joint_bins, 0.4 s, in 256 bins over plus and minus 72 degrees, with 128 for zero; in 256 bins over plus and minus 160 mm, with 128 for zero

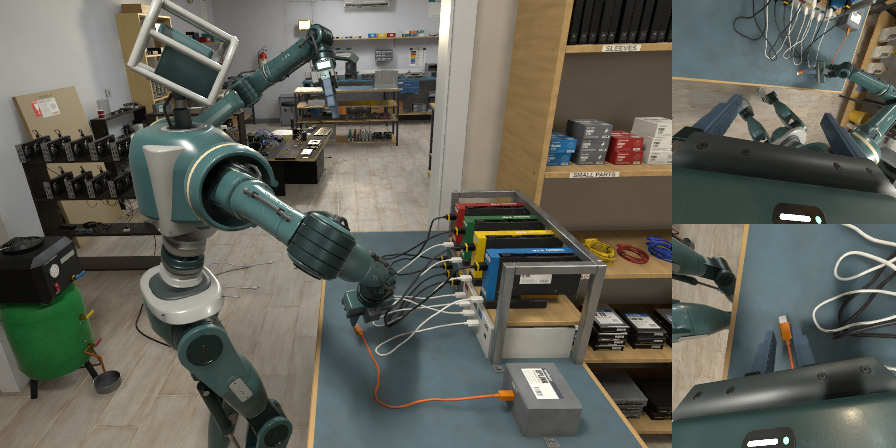R joints 55 91 -94 118 103 -37 -66, 298 -318 868, 12 49 -86, 97 -25 -1, 24. L joints 114 19 -74 70 -56 99 -153, 453 10 1329, -9 -43 -90, -58 -71 40, 110. Torso joints 460. Base. Camera -246 -1049 1514, 51 77 -39, 83 -56 -3

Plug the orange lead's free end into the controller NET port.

124 122 125 124 123 135 130 55 128 128 128 128 128 128 128 255 128 128 128 128
